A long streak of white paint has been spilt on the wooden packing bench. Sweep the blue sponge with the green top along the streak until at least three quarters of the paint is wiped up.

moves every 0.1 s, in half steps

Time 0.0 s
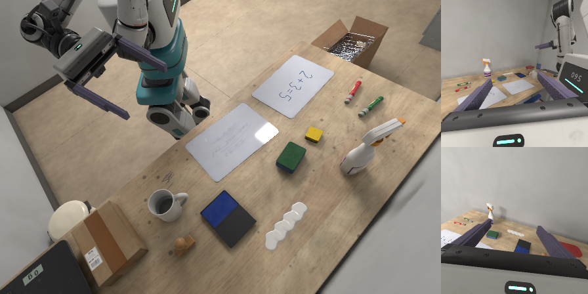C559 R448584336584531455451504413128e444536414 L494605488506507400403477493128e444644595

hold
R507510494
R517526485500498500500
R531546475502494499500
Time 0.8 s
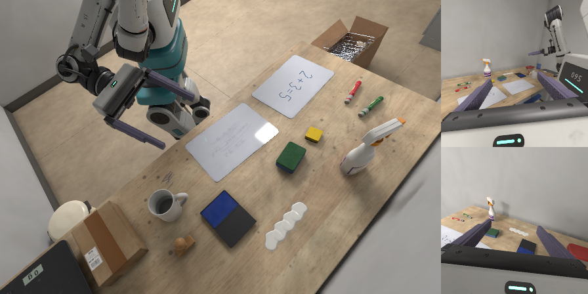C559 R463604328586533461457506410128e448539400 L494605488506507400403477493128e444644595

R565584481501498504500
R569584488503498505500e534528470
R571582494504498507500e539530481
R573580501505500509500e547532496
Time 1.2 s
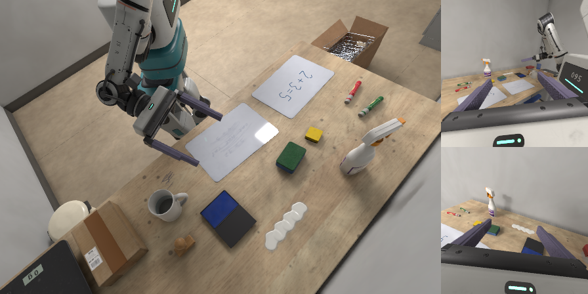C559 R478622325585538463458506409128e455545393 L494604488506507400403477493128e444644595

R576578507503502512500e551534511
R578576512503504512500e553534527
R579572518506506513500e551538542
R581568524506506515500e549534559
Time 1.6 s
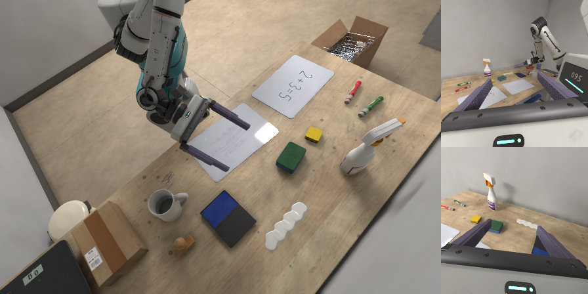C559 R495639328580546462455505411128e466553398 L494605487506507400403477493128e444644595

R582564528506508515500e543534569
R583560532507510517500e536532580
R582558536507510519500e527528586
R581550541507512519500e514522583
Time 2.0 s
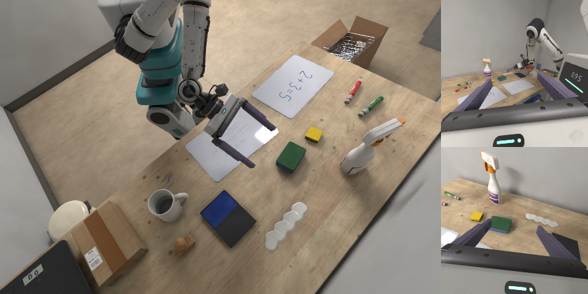C559 R513652336570558459448503415128e474560414 L494605488506507400403477493128e444644595

R580544543507514519500e503514572
R566534538507512519500
R549524528506510515500
R529512515505506509500
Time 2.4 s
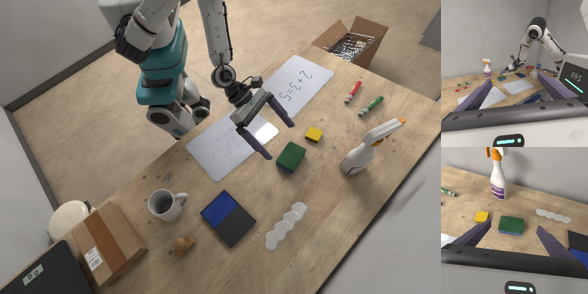C559 R527659343559568456440500420128e474561426 L494605488506507400403477493128e444644595

R510504508
hold
hold
R501502498500500500493
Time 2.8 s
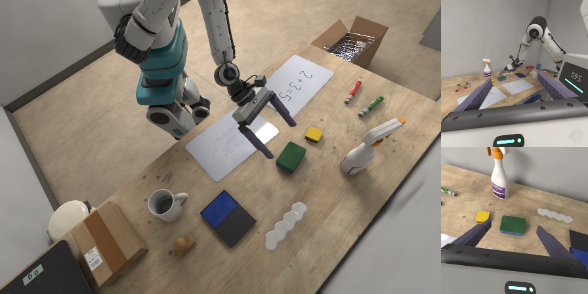C559 R527659344558569456440500420128e474561426 L494605488506507400403477493128e444644595

R509516494
R516534490
R523550486e534546487
R524556483e535554484
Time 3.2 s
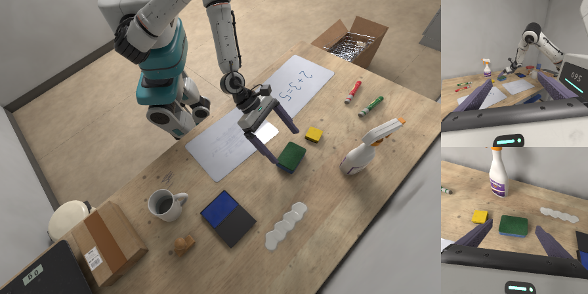C559 R531667341558569456440500420121e479567424 L494604488506507400403477493128e444644595

R521550486e531556494
R518540489e526554504
R516534490e521546501
R512530491e515536494
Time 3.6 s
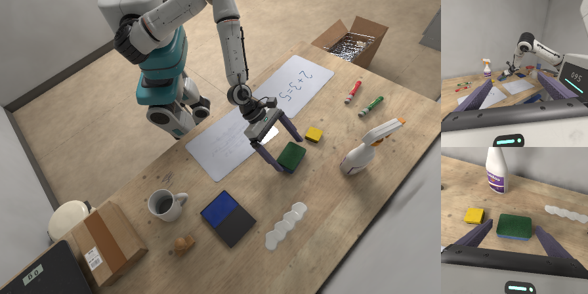C559 R535676339558569456440500420121e484578423 L494604488506507400403477493128e444644595

R507518494e509520494
Re503506495
hold
R500500500500500500467
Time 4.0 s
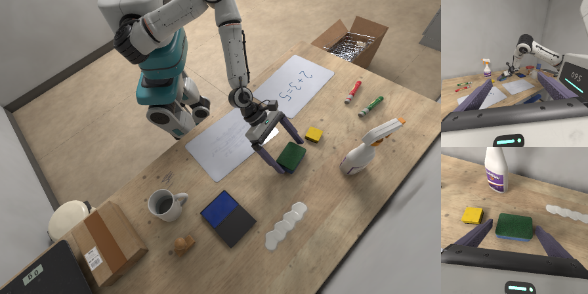C559 R536677338558569456440500420121e485580422 L494605488506507400403477493128e444644595

hold
hold
hold
hold
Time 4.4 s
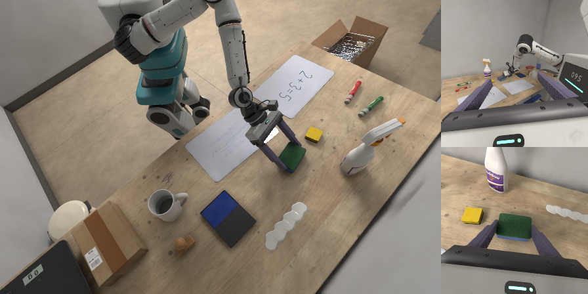C559 R536677338558569456440500420089e485580422 L494605488506507400403477493128e444644595

hold
hold
hold
R500484494
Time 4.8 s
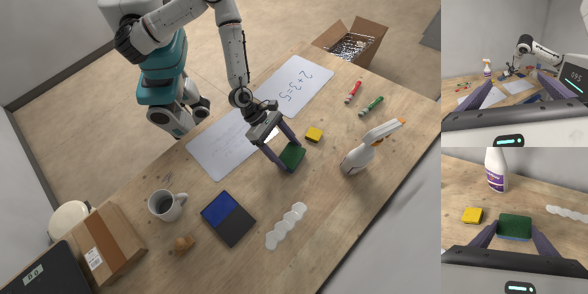C559 R536677338558569456440500420089e485580422 L494605488506507400403477493128e444644595

R500468484
R498458463498504501500e492476484
R497456443496506501500e493480473
R498470422497508503500e502496460
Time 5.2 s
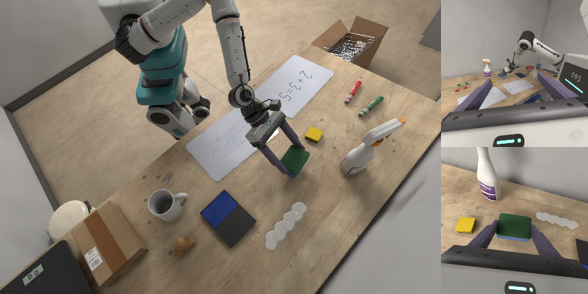C559 R535668329557568453438498422089e484576418 L494605488506507400403477493128e444644595

R496486406497510503500e509514448
R497498402495512503500e506516438
R497500404495512503500e500514432
R497506412495510503500e499516434
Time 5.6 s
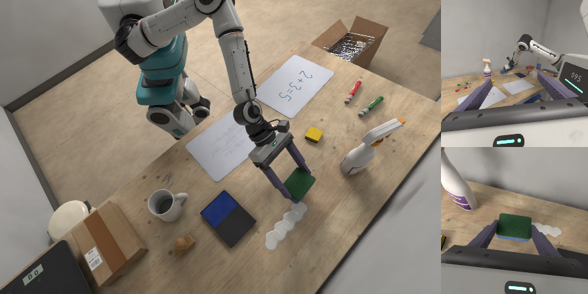C559 R535668308550568447431494427089e485578404 L494605488506507400403477493128e444644595

R495514421495508503500
R497526441497506503500
R497534459
R502536475498502501500
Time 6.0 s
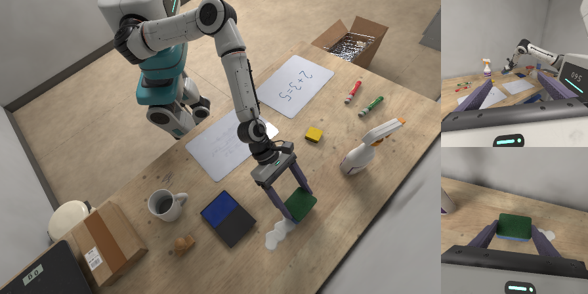C559 R534674296547568444429491430089e485584393 L494605488506507400403477493128e444644595

R500532484
R500520492
hold
hold
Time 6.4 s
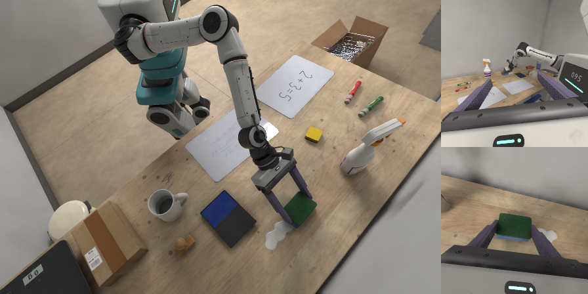C559 R535677294547568444429491430089e486589392 L494604488506507400403477493128e444644595

hold
hold
hold
hold
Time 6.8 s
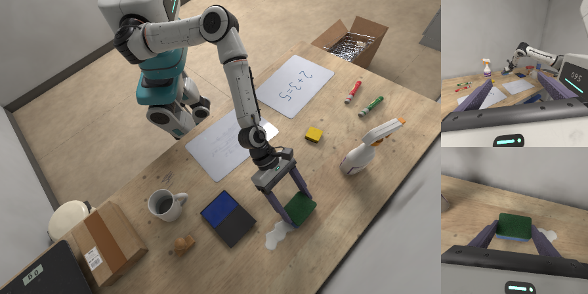C559 R534677294547568444429491430089e486589392 L494605488506507400403477493128e444644595

hold
R489502490
R480502480e493496483
R474502474e492498479
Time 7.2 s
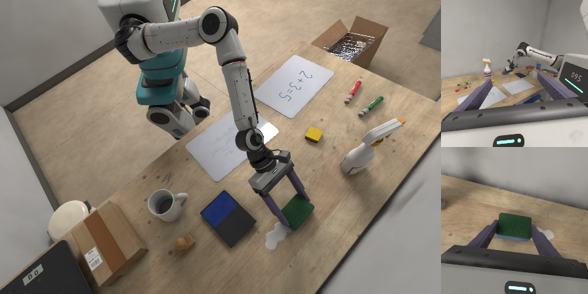C559 R532677292547568444429491430089e486589390 L494605488506507400403477493128e444644595

R475502476
R473502476
R474502474
R474502474
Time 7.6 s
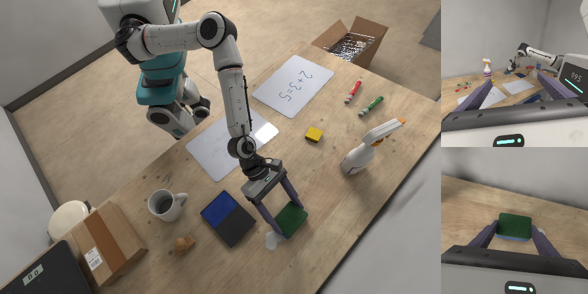C559 R526677286547568444429491430089e485590387 L494605488506507400403477493128e444644595

R475502476
R475500476
R474500474
R474502474e489500476
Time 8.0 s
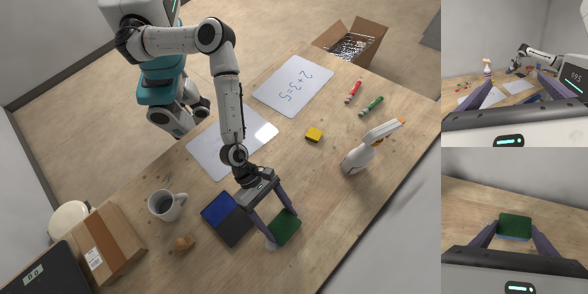C559 R521677281547568444429491430089e483591383 L494605488506507400403477493128e444644595

R475502476
R475502476
R475502476
R475500476
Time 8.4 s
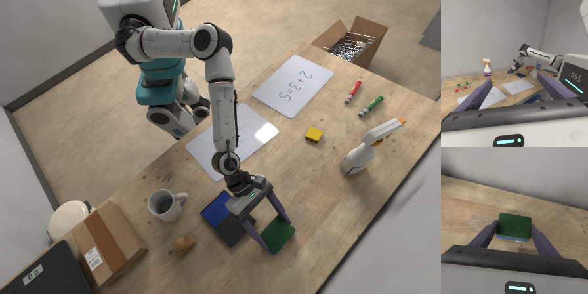C559 R516677276547568444429492430089e481591378 L494605488506507400403477493128e444644595

R474498474500500500500
R474490472503490497500
R472484472505480497500
R472490472505476497500e456496437
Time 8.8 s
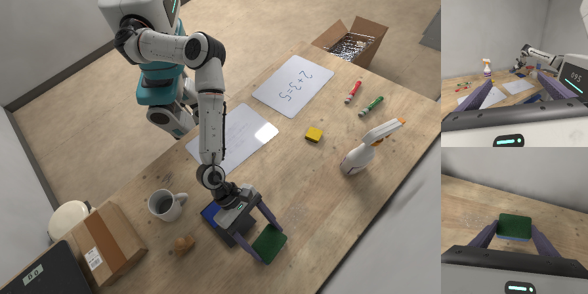C559 R510675270552568449434494425089e477591370 L494605488506507400403477493128e444644595

R472502474507474494500e451510434
R475512478507476494500e453520440
R481516482503482495500e465528453
R497510497501490498500e484516479
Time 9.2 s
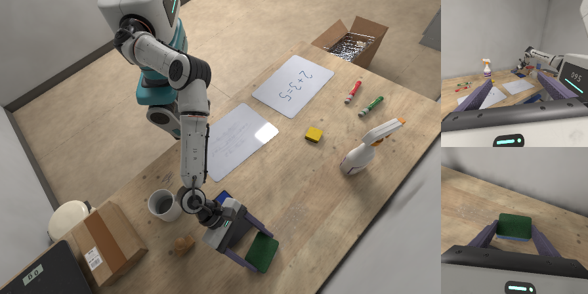C559 R505678265563568462448500414089e467595357 L494604488506507400403477493128e444644595

R511504511
R520502520
R522502521
R522502519
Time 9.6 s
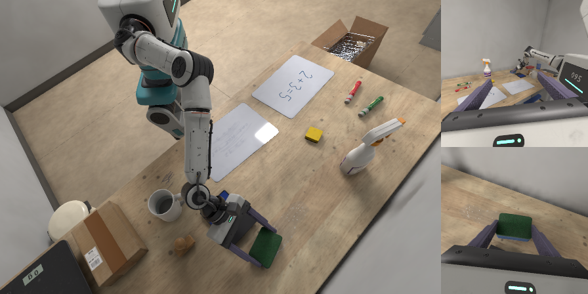C559 R508678269563568462449500414089e469594359 L494605488506507400403477493128e444644595

R522502521
R527502524
R532500529
R536502534
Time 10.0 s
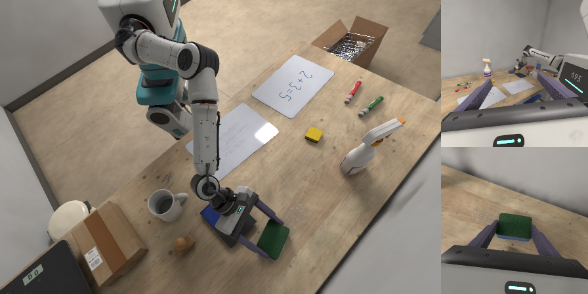C559 R515678275563568462449500414089e472593364 L494605488506507400403477493128e444644595

R539502537
R541502539
R541502539
R539502537
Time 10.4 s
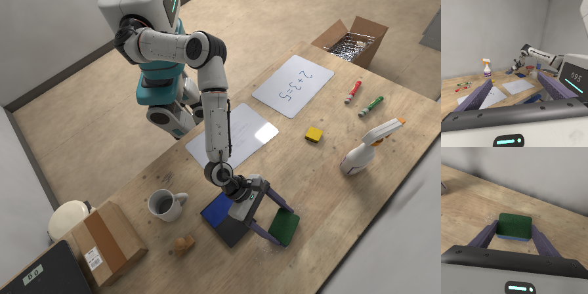C559 R523678283562568462448499414089e477591371 L494605488506507400403477493128e444644595

R541500539e515490527
R541502539e513490526
R539502537
R533500532
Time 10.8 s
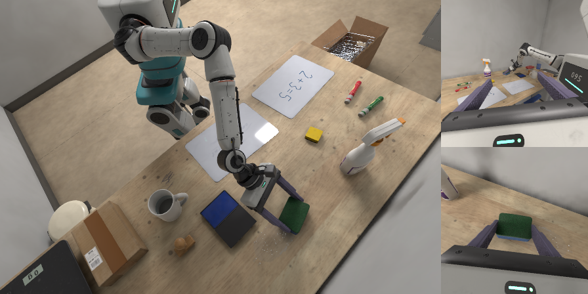C559 R531678291563568462449499414089e481589377 L494605488506507400403477493128e444644595

R529500525
R516502514
hold
hold
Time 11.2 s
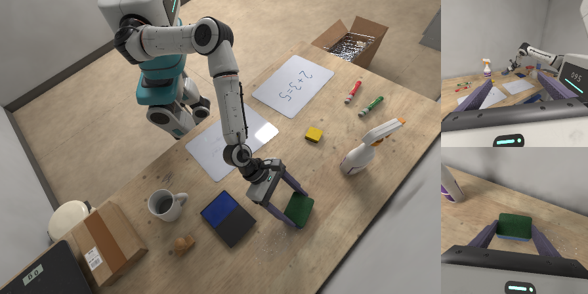C559 R534678294562568462448500414089e482589381 L494604488506507400403477493128e444644595

hold
hold
hold
hold
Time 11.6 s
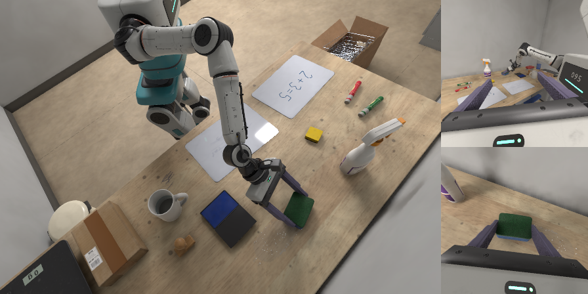C559 R534678294563568462449500414089e482589381 L494604488506507400403477493128e444644595

hold
R502484506
R502466516
R503452534500502500500
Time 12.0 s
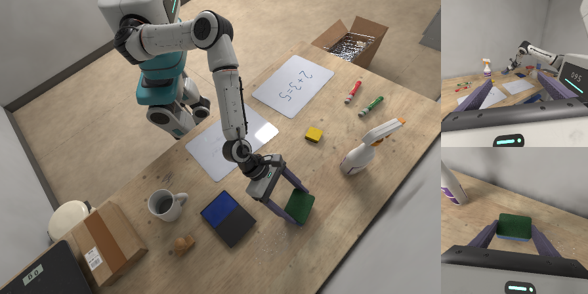C559 R534673297562568462448500414089e482586383 L494605487506507400403477493128e444644595

R502452555500504500500e502448553
R504468576500506500500e504452571
R503486590500506500500e510468586
R505496598500506500500e510480593
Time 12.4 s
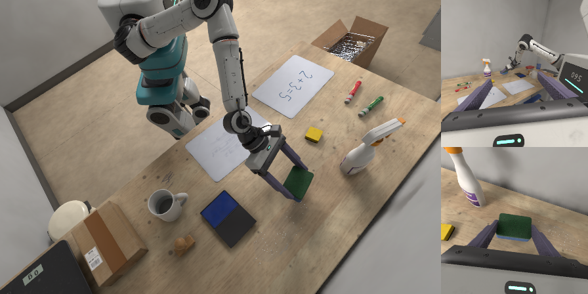C559 R535667314561568459445500417089e483577398 L494604488506507400403477493128e444644595

R503502596500506500500e506488594
R503508590500506500500e503496588
R503516580502506501500
R502528562502504501500
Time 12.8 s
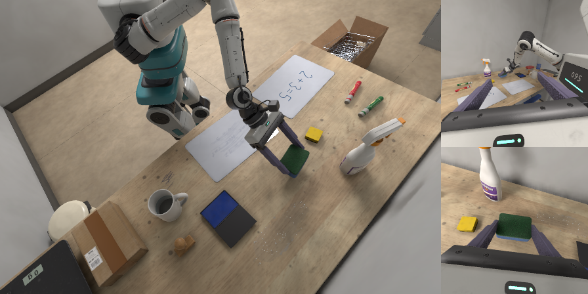C559 R535669333559568457441500419089e484576417 L494605488506507400403477493128e444644595

R503536543500502500500
R501538527
R501534518
R500522508
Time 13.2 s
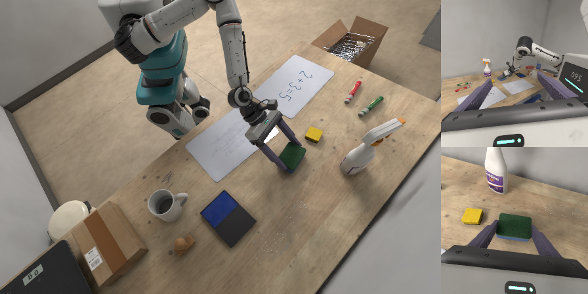C559 R535677338559568456440500420089e486583425 L494605488506507400403477493128e444644595

hold
hold
hold
R502500499500500500516
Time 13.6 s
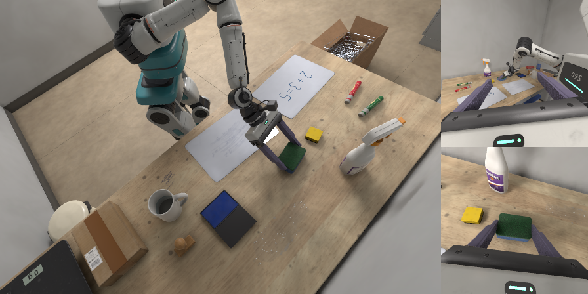C559 R536677338559568456440500420089e486584425 L494605488506507400403477493128e444644595

hold
R500500500
Re498492492
hold
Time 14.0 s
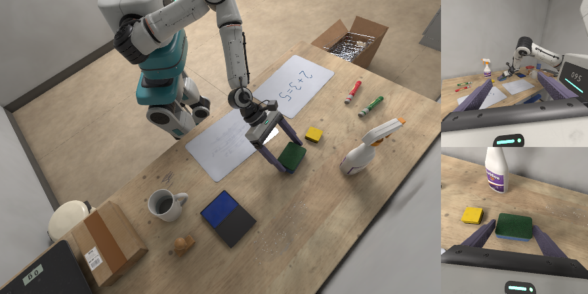C559 R536677338559568456441500420105e486583425 L494605488506507400403477493128e444644595

hold
R497488503500502500522
R491470506
R484450508
